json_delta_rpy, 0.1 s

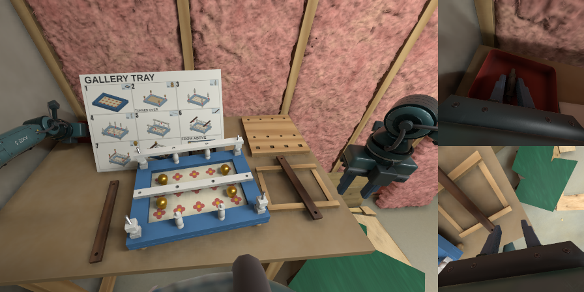R 428 -273 98, 1 0 -100, -9 -100 0, 42. L 652 612 20, 75 16 -64, 20 -98 -1, 24. Base. Head 7 41. Camera 113 11 482, 75 10 -66, 13 -99 0

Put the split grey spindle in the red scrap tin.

{"left": {"grip": 0.27}}
